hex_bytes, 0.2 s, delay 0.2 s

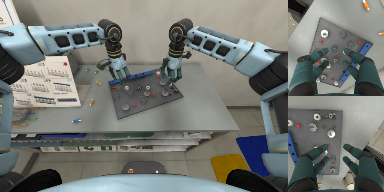R 134 361 399, 0 100 -2, 39 -2 -92, 35, tips 19 -26 131, 19 26 131, -19 26 131, -19 -26 131. L -124 361 396, -1 100 -1, -71 0 70, 36, tips 19 26 131, 19 -26 131, -19 -26 131, -19 26 131. Base. Head 0 52. Camera 552, 0 79 61, 100 0 0

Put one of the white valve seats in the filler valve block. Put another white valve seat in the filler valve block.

7E37BC8017FE8087CFADE8008008008008008008008008008008008007BD7E27FE80780177EAD6800800800800800800800800800800800800800800800800800
